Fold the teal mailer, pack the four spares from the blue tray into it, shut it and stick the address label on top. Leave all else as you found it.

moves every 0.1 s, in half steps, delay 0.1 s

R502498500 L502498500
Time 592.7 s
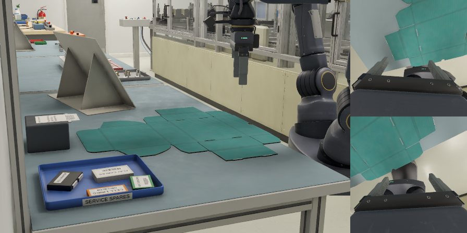C515 R553553634500600500501500600110e616496680 L545557554500600500501500600110e619497529

R502504500 L502504500
R502518500e500518500 L502518500e500518500
R502528500e500532500 L502528500e500532500
R502526500e500534500 L502526500e500534500
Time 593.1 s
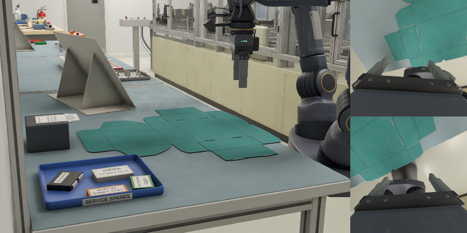C515 R553557634500600500501500600110e616500680 L545561554500600500501500600110e619501529

R502514500e500518500 L502514500e500518500
hold
hold
B500499502
B500495512
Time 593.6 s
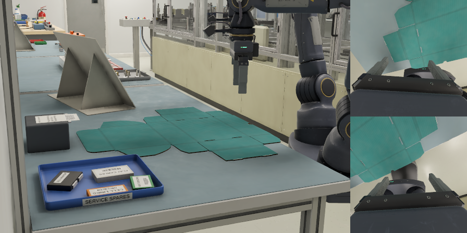C515 R553559634500600500501500600110e616502680 L545563554500600500501500600110e619503530

B500488527
B500481542
B500476555
B500473562
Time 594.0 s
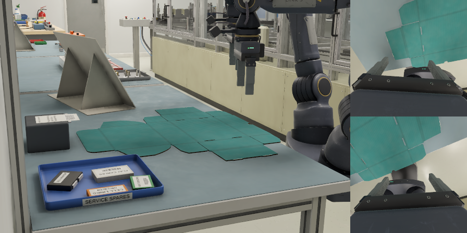C515 R550559631500600500491500600110e608502683 L550563551500600500491500600110e628503535

B500470567
B500472563
B500475559
L502498501 B500480547
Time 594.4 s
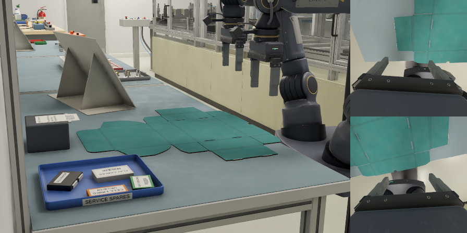C515 R547559625500600500472500596110e593502687 L562563547500600500472500596110e642503545

B500486533
B500493515
hold
hold
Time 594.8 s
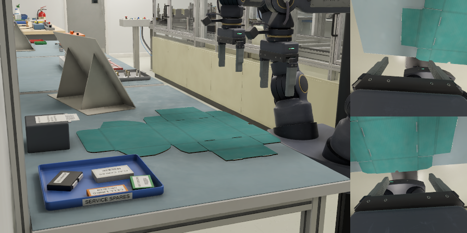C515 R546559622500600500464500593110e588502688 L567563545500600500464500593110e646503549

R465518508498500503460 L473518494498500503460 B500500500
R425540517498500508460 L444536488498500508460
R408550518498500508460 L432544486498500508460
R411546518495500509500 L435542485496500507500
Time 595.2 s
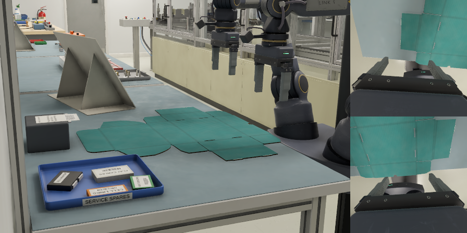C515 R535565624497600499464500593110e584503686 L559568543497600499464500593110e638504548

R413544519495500509460 L435542485495500509500
R413546519497500510460 L435542485497500510460
R412544516497500510460 L437542484497498510460
R411544518497500510460 L436544483497498510460
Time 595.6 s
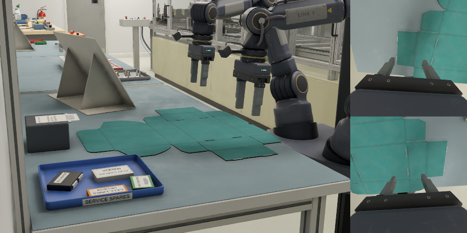C515 R513577628491599496464500593047e576505682 L543579539491599496464500593070e625506547

R413546519497500510460 L435542485497500510460
R414544517497500510468 L436540486497500510460
R414544517497500510500 L435542485497500510460
R414548517497500510500 L436544486497500510460
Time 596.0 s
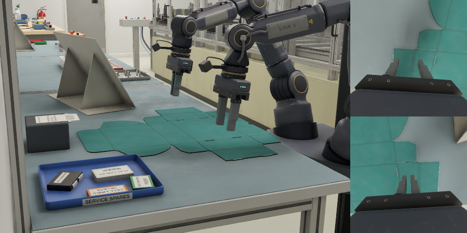C515 R493587632484599494464500593000e566510678 L528589536484599494463500593030e613511546

R426556512498500508500 L450552490496500507470
R440562511497500505500 L465560493497500505500
R468554507498500503500 L483550497
R492540502 L498532499
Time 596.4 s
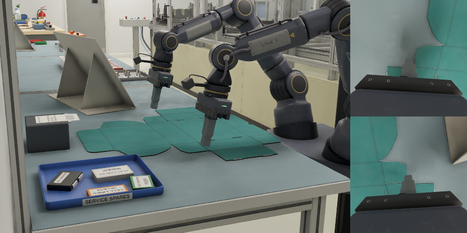C515 R480599635481598492464500593000e556516675 L519600534481598492463500593000e604516545

R504518498 L503512499
L502504501
hold
hold
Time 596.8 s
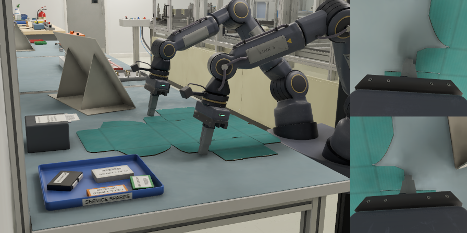C515 R480602635480598492464500593000e555516675 L519602534480598492463500593000e603516545

R509502496 L497502512
R514500492500502500500 L491500523500502500500
R514500492 L490500524
R509498492 L495498516
R509490492 L498490511
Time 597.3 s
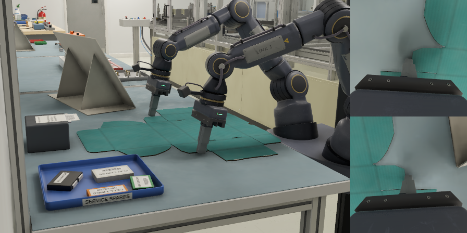C515 R481602634480598493465499594000e556516674 L518602537481598491464501593000e602516546

R508480491 L498480511
R507470488 L499470513
R509464484 L497464517
R510458478 L494458522
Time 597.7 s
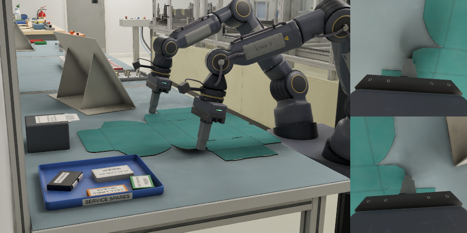C515 R481597634480598494465499594000e558515674 L518597537481598491464501593000e604515547

R514456471 L490456529
R516458465 L489458535
R517462459 L488462541
R519470455497500498500 L486470545504502500500
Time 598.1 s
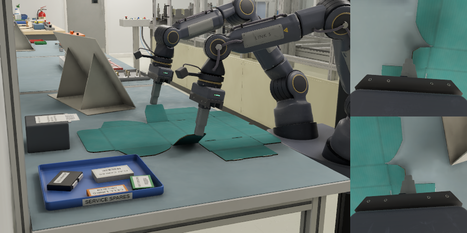C515 R483589629480598494465499594000e560513673 L516589542481598491464501593000e604514550

R521478452493500496500 L484478548508502502500
R522486450487498495500 L483488550513500505500
R521490452481498493500 L484492551518500508500
R521498452477500491500 L485498549524500510500
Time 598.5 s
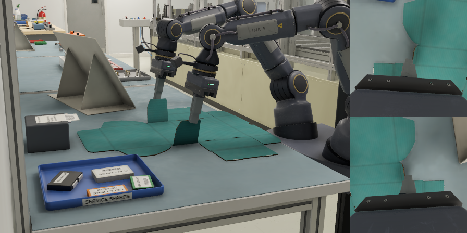C515 R487585619483598487464506593000e560513671 L512585552478598498465494593000e602514551

R521508452476500490500 L484508548524500510500
R520522454479500492500 L485520547518500508500
R516530461487500495500 L487530543513500505500
R515536467492500498500 L490538533508500502500
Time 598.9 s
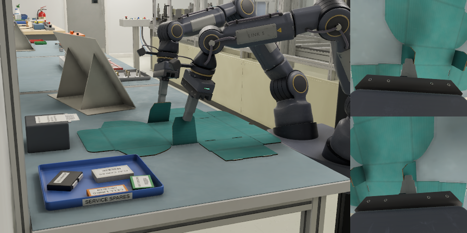C515 R491588609488595472465523591000e558514672 L508588562473595513465478591000e601516549

R511542477496500500500 L493542524503500502500
R509540484 L495540516503500502500
R505536491 L499536509
R504530498 L501530503
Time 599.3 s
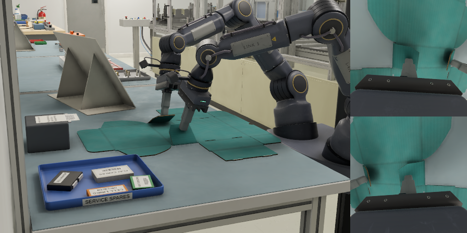C515 R493597604489594469466526590000e556516670 L506597567471594517466474590000e598518549

R503522499 L501522503
R502512501 L502512501
L502508501
hold
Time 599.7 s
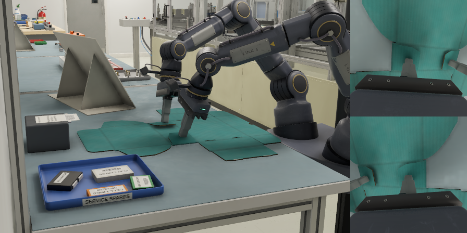C515 R493600604489594469466526590000e555517669 L506600568471594517466473590000e597518549

hold
R499484513511502502500 L507486488490502494500
R493466528518502506500 L512466472482502492500
R484464551517500503500 L520464449486502492500
R477478572511500497500 L530478429493502492500
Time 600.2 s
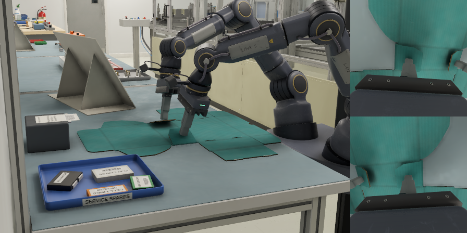C515 R491596608487596477466518592000e557515669 L508596563475596509466482592000e598517551

R474488580510500494500 L533488420494500490500
R478490582510498494500 L538488423495500488500
R490490585510498494500 L548492429497502489500
R504494585509500496500 L557494438496502491500
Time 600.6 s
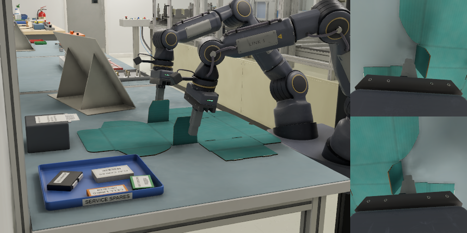C515 R486593625491598484466512593000e557515675 L515593546483598506465488593000e603516545

R515496585509500496500 L569496445494500490500
R522498585510500494500 L572498452495500488500
R525500584510500494500 L574498453497500489500
R525500584510498494500 L574500453497500489500
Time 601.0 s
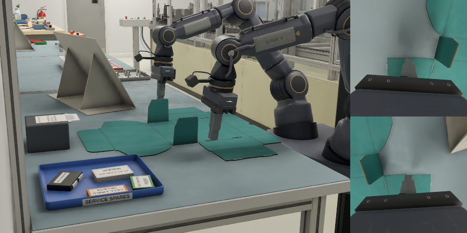C515 R489593644495599491466507594000e562512682 L530593534491600503465494593000e612513543

R528500583510498494500 L575500454497500489500
R528506579510500494500 L572506459497502489500
R528526560507500495500 L561528471496502491500
R525546540505500496500 L546548485
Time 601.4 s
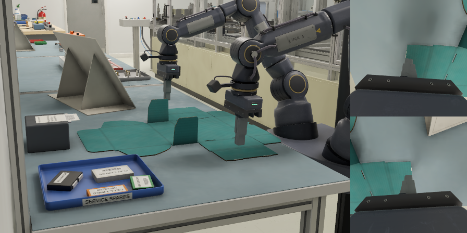C515 R495594662499600498466501594000e567511687 L546594525498600501466498594000e619511541

R517546519 L525544496
R506532506 L509530501
R502516501 L502518501
hold
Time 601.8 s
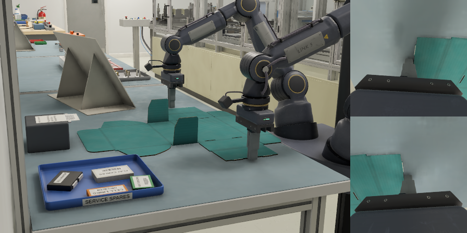C515 R498603665500600500466500594000e566511687 L550603524499600500466500594000e619511540

hold
R505500491 L499502509
R508500486 L495500516
R508500486 L494500518500500500500
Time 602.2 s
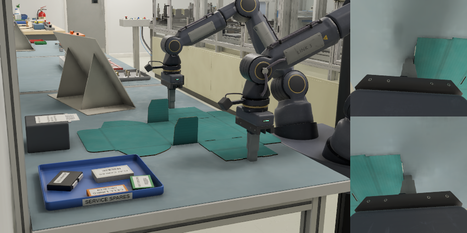C515 R498603665500600500466500594000e566511687 L550603525500600500466500594000e619511541

R506498490 L498498511
R506490490 L498492511
R506480490 L498482511
R505470487 L496470514
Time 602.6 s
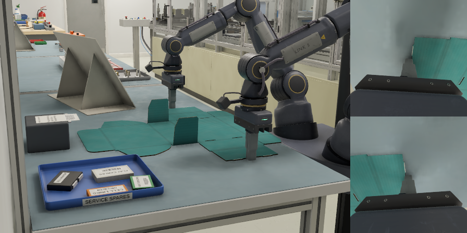C515 R498602664500600501466499594000e567511687 L549602525500600499465501594000e619510541

R507464483 L494464518
R509462477 L491460523
R512460472 L490458529
R513460466 L488458537
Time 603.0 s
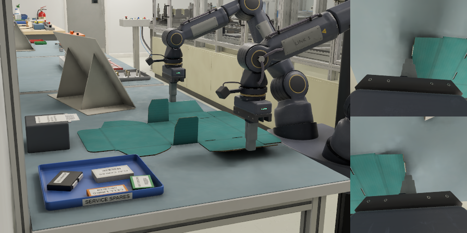C515 R499594662500600501466499594000e569509687 L549594527501600498465502594000e621509543

R515464458 L486464540
R516472456 L485474542
R515482458 L486482540
R512494472 L490492529
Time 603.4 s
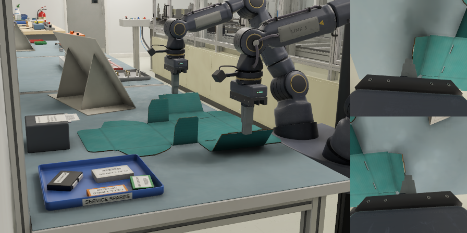C515 R502586655500600501466499594000e571508685 L546586534500600499465501594000e621508545

R505500491 L498500511
R495492525 L512492479
R495482553 L532482456
R535486548 L557486485
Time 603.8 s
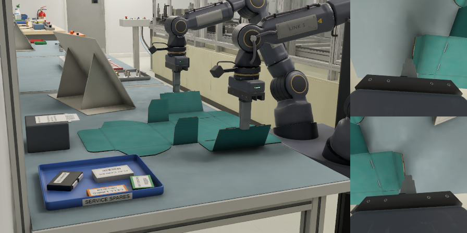C515 R501584658500600500466500594000e573508687 L547584532500600500465500594000e624508544

R581500524 L575500534
R599510504 L578508561
R597514492 L570514571
R596520482 L561522577
